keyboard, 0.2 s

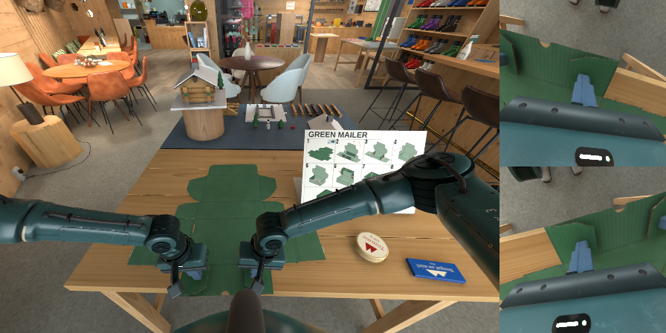R 12 567 233, -16 99 0, -99 -16 -1, 0. L -146 567 227, 17 99 1, -99 17 -2, 0. Base. Head -1 39. Camera 589, 0 63 78, 100 0 0

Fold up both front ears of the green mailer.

R> d13 r34 w1 l2 L> a13 r33 j2
